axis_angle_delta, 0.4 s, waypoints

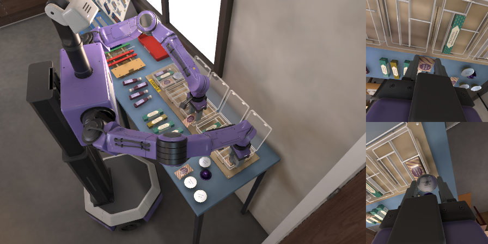R 582 -333 89, -1 0 -100, 12 -99 0, 52. L 476 -68 106, -5 -2 -100, 30 -95 0, 41. Base. Camera 216 -845 1186, 14 56 -81, 97 -26 -1

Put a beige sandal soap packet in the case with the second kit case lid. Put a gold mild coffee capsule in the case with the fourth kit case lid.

right position: 7.1 4.9 -0.2; rotation: 0.02 -0.04 1.00 10.4; gripper: 4.6
left position: 3.7 4.5 0.0; rotation: 0.31 -0.95 0.08 11.0; gripper: 3.5
base: 0.0 0.0 0.0
